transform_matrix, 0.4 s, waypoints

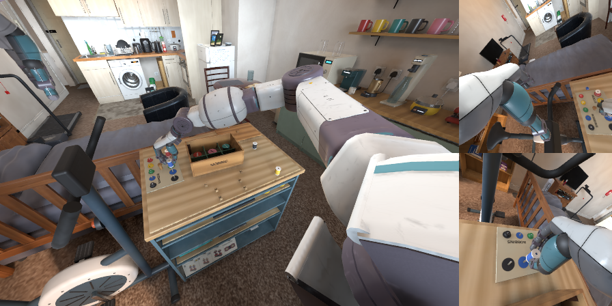R 785 -269 98, 1 0 -100, 81 59 1, 18, tips 21 38 153, 34 77 155, 9 77 155. L 831 -42 492, 0 0 -100, -100 0 0, 119, tips 22 14 152, 30 -130 154, 6 -130 154. Camera 178 -63 621, 52 -56 -64, -73 -68 0
right matrix: -0.586 0.810 0.013 0.785 0.810 0.586 -0.002 -0.269 -0.010 0.010 -1.000 0.098; gripper: 0.018; thumb: 0.021 0.038 0.153; index: 0.034 0.077 0.155; middle: 0.009 0.077 0.155
left matrix: 0.002 -1.000 0.004 0.831 -1.000 -0.002 0.000 -0.042 0.000 -0.004 -1.000 0.492; gripper: 0.119; thumb: 0.022 0.014 0.152; index: 0.030 -0.130 0.154; middle: 0.006 -0.130 0.154

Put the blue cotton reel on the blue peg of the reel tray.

right matrix: -0.613 0.790 0.001 0.783 0.790 0.613 0.004 -0.269 0.003 0.003 -1.000 0.088; gripper: 0.004; thumb: 0.022 0.046 0.151; index: 0.033 0.072 0.154; middle: 0.009 0.072 0.153
left matrix: 0.001 -1.000 -0.001 0.831 -1.000 -0.001 0.000 -0.041 0.000 0.001 -1.000 0.491
